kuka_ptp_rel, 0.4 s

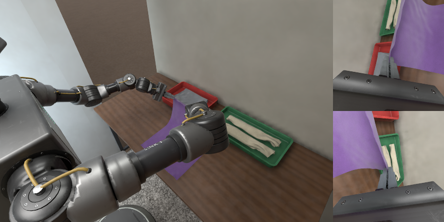R joints 84 15 -120 72 -31 -35 -129, 749 -156 1040, 73 0 -68, 68 0 73, 2. L joints 44 21 -34 65 -40 -22 154, 749 157 1040, 65 -49 -58, -66 0 -75, 2. Torso joints 937. Base. Camera 166 -509 1755, 45 57 -68, 73 -68 -9

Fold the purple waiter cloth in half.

R: PTP_REL {A1 0.69, A2 2.49, A3 0.73, A4 8.54, A5 -3.56, A6 -4.45, A7 3.81}
R: GRIP(0.0)
L: PTP_REL {A1 -4.77, A2 1.52, A3 3.65, A4 9.17, A5 -3.62, A6 -5.02, A7 3.12}
L: GRIP(0.0)
